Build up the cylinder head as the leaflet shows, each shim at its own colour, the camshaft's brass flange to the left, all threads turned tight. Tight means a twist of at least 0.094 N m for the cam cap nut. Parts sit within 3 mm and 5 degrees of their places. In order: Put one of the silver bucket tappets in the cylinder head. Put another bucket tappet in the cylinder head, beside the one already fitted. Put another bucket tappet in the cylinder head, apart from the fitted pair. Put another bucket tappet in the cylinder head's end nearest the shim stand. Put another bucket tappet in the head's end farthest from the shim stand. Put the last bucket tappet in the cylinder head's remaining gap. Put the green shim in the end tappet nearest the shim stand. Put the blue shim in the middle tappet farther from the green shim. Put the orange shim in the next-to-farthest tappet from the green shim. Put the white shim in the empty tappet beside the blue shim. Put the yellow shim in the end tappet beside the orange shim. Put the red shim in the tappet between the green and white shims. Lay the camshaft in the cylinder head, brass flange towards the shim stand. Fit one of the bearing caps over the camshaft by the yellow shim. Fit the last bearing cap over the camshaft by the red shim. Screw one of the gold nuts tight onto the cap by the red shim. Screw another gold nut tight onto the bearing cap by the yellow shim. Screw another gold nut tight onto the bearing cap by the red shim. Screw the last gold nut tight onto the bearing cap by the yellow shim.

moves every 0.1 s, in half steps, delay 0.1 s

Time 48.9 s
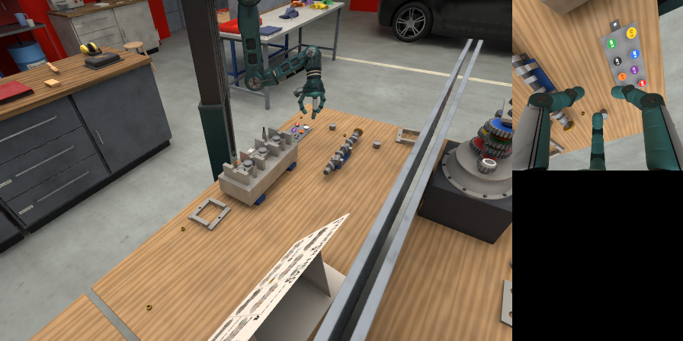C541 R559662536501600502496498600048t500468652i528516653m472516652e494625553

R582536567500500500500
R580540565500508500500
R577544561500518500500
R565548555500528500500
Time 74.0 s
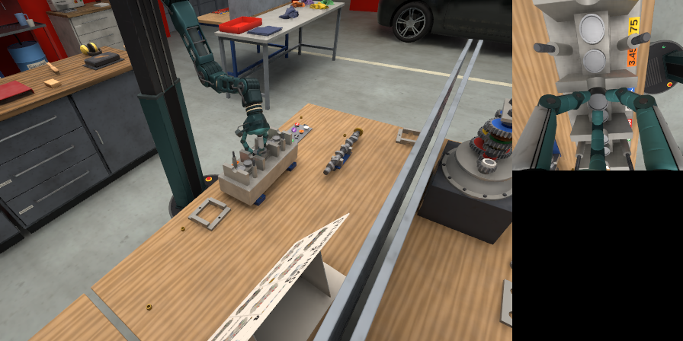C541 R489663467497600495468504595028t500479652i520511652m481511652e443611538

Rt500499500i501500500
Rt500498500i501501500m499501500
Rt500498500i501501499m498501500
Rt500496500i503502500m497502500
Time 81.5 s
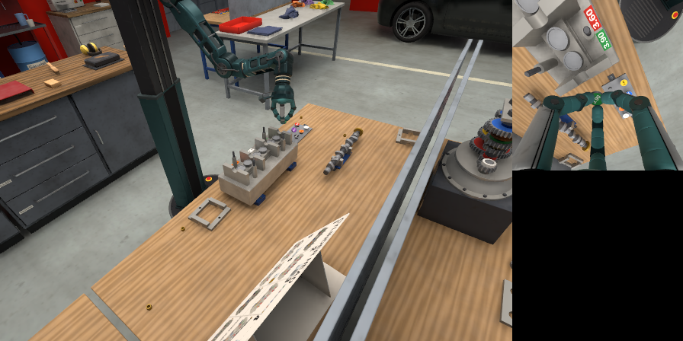C541 R516653507503600504524496597013t500485650i513507650m487508650e461607551

R473492453500538502500
R471504453502538502500
R477516463502534500500
R485528476502530502500
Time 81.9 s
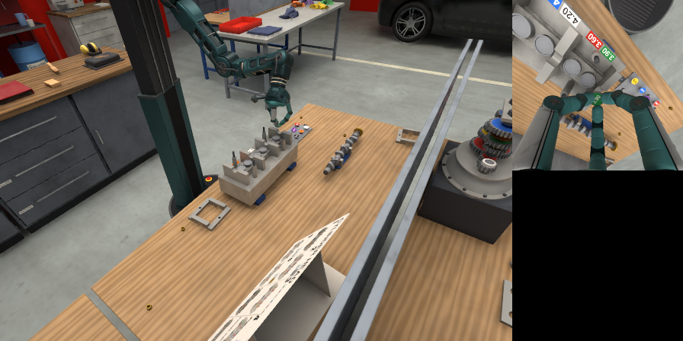C541 R511652498503600504547495588013t500485650i513507650m487508650e462604544

R492532489500522502500
R499532496500512500500
R500522500
R500508502500502500500
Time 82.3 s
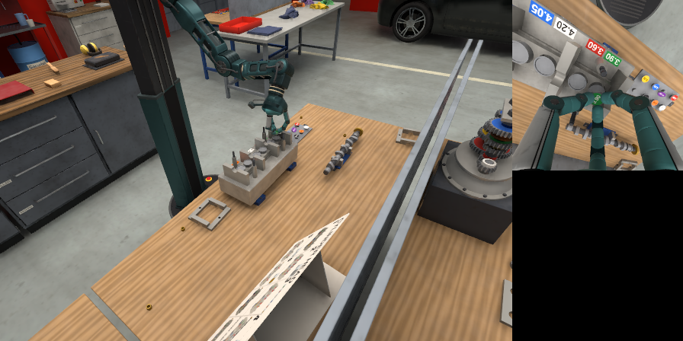C541 R509659495503600504559495580013t500485650i513507650m487508650e463603543

hold
R500498500
hold
hold
R500502500
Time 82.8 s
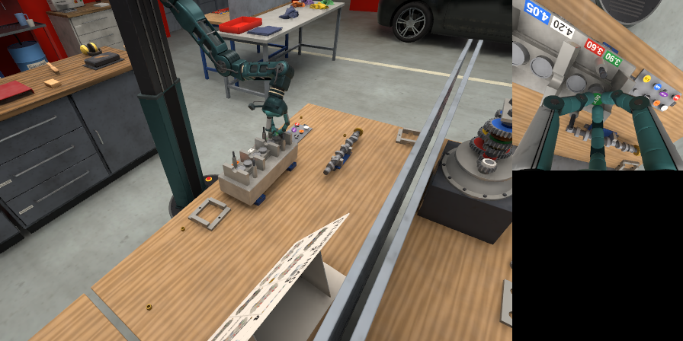C541 R509659495503600504560495580013t500485650i513507650m487508650e463603543

R500506500500500498500
R500510500501500496500
R502510500501500496500
R500510500502500498500
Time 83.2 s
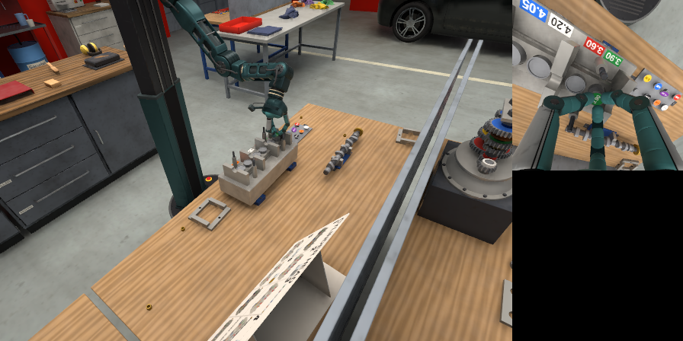C541 R510661495505600505559493580013t500485650i513507650m487508650e462603543

R500510500
R500508500
hold
hold
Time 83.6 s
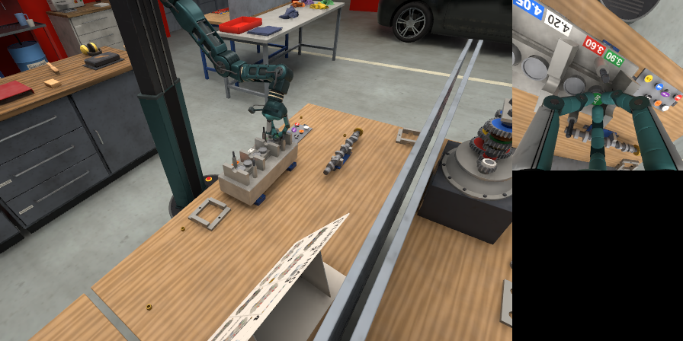C541 R510663495505600505559492580013t500485650i513507650m487507650e462603543

Ri488493493m513493493
Rt500506497i491495495m509495495
Rt500497500i501500499m500500499
Rt500488502i510506502m490506502
Rt500486502i512507502m488507502
R500498500i511506503
Ri509505502m492505502
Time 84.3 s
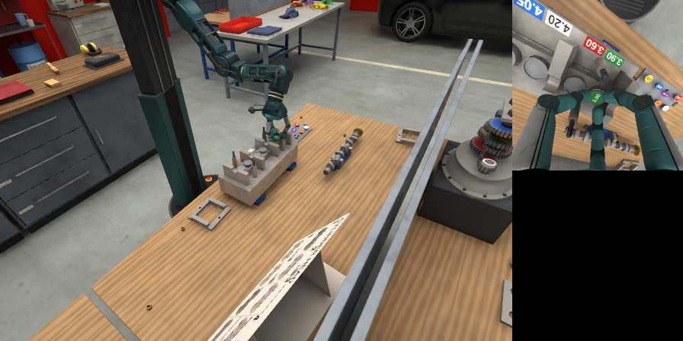C541 R509662495505600505560492580034t500472652i521512651m479512651e462603543

Ri508505502m493504502
hold
R503498504i507504501m495503501
R503492506m495503501
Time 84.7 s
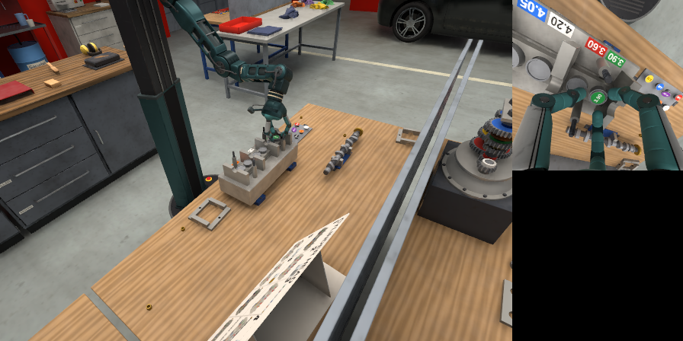C541 R509662495506600505560492580041t500471652i525514652m475514652e462603542

R503486506i506503501
R503484506
R505480509i503502501
R508472517i502501501m499500500
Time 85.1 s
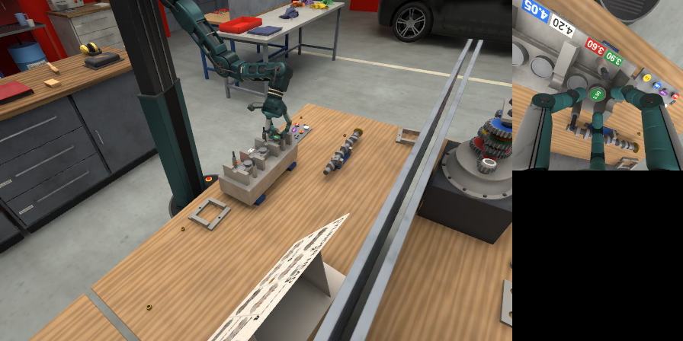C541 R510659496506600505559492580046t500471652i528516653m472516653e462603543

R515472532498498500500i500500501m501499500
R521478552498496502500i497498499m503498499
R528486571497496505500i496498499
R534492584
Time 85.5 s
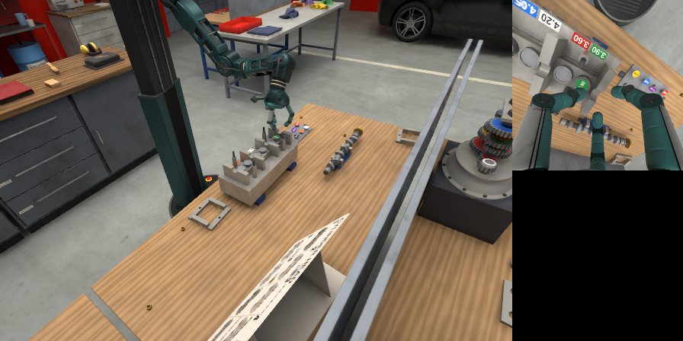C541 R514654506504600504558495581044t500471652i527516653m474515652e464604548

R536498588496496503500i498499500
R536504588496492503500
R534518584499494504500
R531530577499498504500
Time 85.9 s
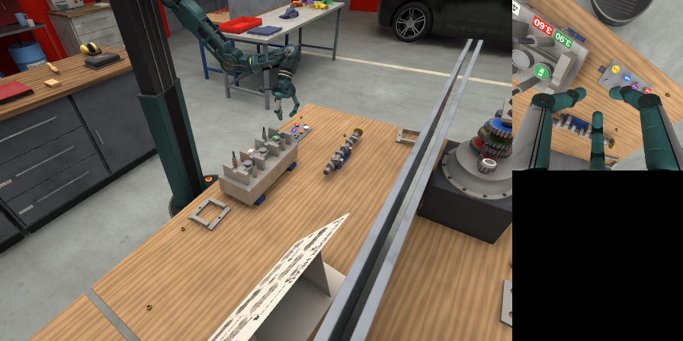C541 R522655525502600501555498584042t500471652i525515653m474515652e468604558

R522540556
R513546533498500500500
R506536513
R503514504500498500500
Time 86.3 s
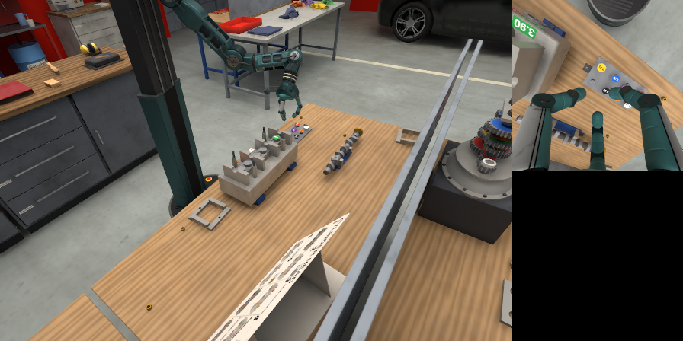C541 R525664533500600499555500584042t500471652i525515653m474515652e470603562

R500502500
hold
hold
R500506500e500506498
R500522500e500520498
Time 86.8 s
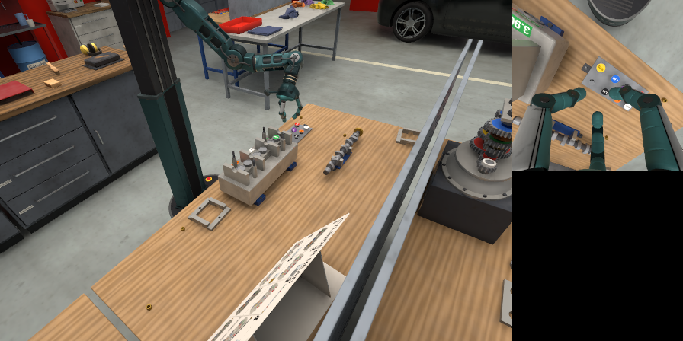C541 R525664534500600500554500584042t500471652i525515653m474515652e470604562

R500538498e500534498
R500548498e502540498
R500548500e502540500
R500542500e500540500
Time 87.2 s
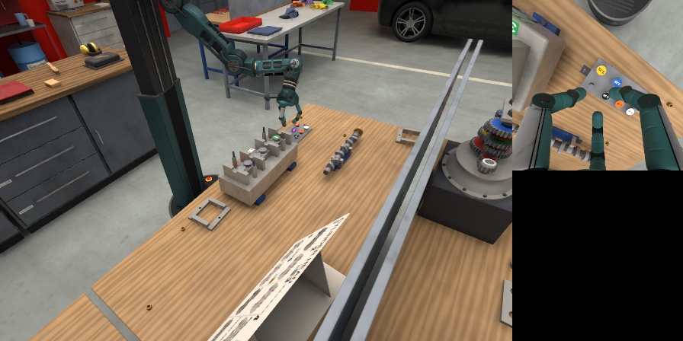C541 R525673533500600500554500584042t500471652i525514653m474515652e470612562

R500534500e500540500
R500522500e500536500
R500506500
hold
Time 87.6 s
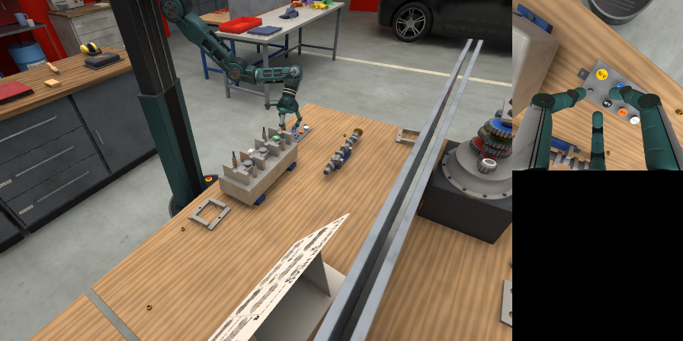C541 R525679533500600500554500584042t500471652i525514653m474515652e470619562

hold
hold
hold
R503508522
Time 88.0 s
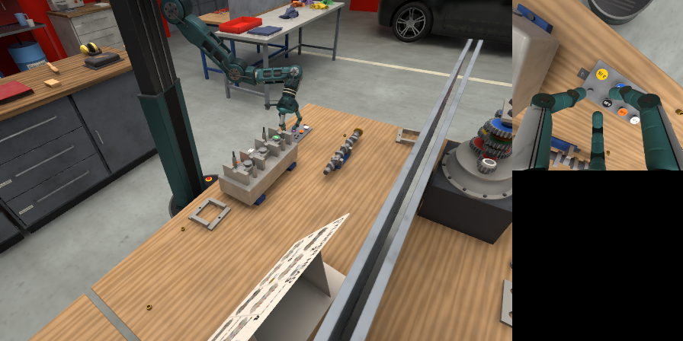C541 R525679533500600500554500584042t500471652i525514653m474515652e470618562

R506518544
R508530557500498500500
R510540561500496500500
R508544541
